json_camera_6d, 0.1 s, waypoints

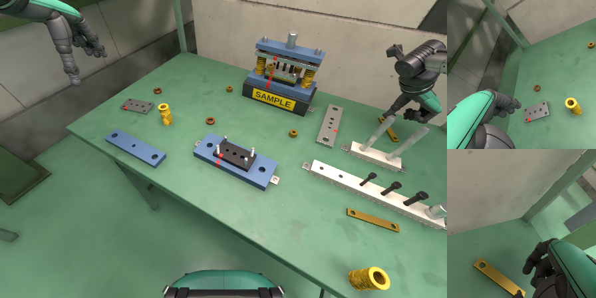R 539 -90 579, -1 61 79, 100 2 0, 16, tips 17 25 107, 17 69 108, 7 44 74, -10 41 66, -21 39 60. L -282 -177 391, 0 62 78, 0 78 -62, 96, tips 15 12 123, 21 -106 124, 4 -106 125, -13 -107 122, -28 -104 102. Base. Head 0 44. Camera 459, 0 -62 -79
{"right": {"position": [0.539, -0.090, 0.579], "rotation": [0.016, -0.789, 0.615, 1.000, 0.017, -0.004], "gripper": 0.016, "thumb": [0.017, 0.025, 0.107], "index": [0.017, 0.069, 0.108], "middle": [0.007, 0.044, 0.074], "ring": [-0.010, 0.041, 0.066], "little": [-0.021, 0.039, 0.060]}, "left": {"position": [-0.282, -0.177, 0.391], "rotation": [1.000, 0.000, -0.003, -0.002, 0.782, -0.623], "gripper": 0.096, "thumb": [0.015, 0.012, 0.123], "index": [0.021, -0.106, 0.124], "middle": [0.004, -0.106, 0.125], "ring": [-0.013, -0.107, 0.122], "little": [-0.028, -0.104, 0.102]}, "base": [0.000, 0.000, 0.000], "head": [0.001, 0.771]}

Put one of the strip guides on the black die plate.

{"right": {"position": [0.558, -0.080, 0.597], "rotation": [0.084, -0.786, 0.612, 0.996, 0.066, -0.052], "gripper": 0.017, "thumb": [0.017, 0.025, 0.107], "index": [0.017, 0.069, 0.107], "middle": [0.006, 0.044, 0.074], "ring": [-0.010, 0.040, 0.066], "little": [-0.021, 0.039, 0.060]}, "left": {"position": [-0.282, -0.177, 0.390], "rotation": [1.000, 0.001, -0.001, -0.001, 0.787, -0.616], "gripper": 0.096, "thumb": [0.015, 0.012, 0.123], "index": [0.021, -0.106, 0.124], "middle": [0.004, -0.106, 0.125], "ring": [-0.013, -0.107, 0.122], "little": [-0.028, -0.104, 0.102]}, "base": [0.000, 0.000, 0.001], "head": [-0.003, 0.771]}
